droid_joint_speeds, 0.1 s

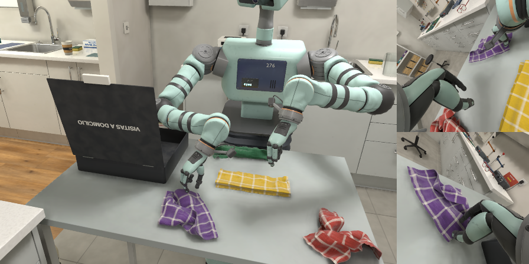R joints 58 35 -50 93 72 -133 145, 556 -177 40, 0 0 -100, 71 -71 0, 12, tips 13 22 104, 13 57 105, 5 37 62. L joints 79 43 -56 97 92 -95 71, 541 60 162, -13 5 -99, -90 42 14, 13, tips 12 -22 105, 13 -57 105, 5 -37 62. Torso joints 251. Base. Camera 1310 -8 598, -89 -18 -43, -20 98 1

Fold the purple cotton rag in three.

[-0.05, -0.04, -0.06, -0.08, -0.17, 0.17, -0.08, 0.84, 0.000, 0.000, 0.000, 0.000, 0.000, 0.000, 0.000, 0.000, 0.000, 0.00, 0.00, 0.00, 0.00, 0.00, 0.00, 0.00, 0.84, 0.000, 0.000, 0.000, 0.000, 0.000, 0.000, 0.000, 0.000, 0.000, 0.000, 0.000, 0.000, 0.00]
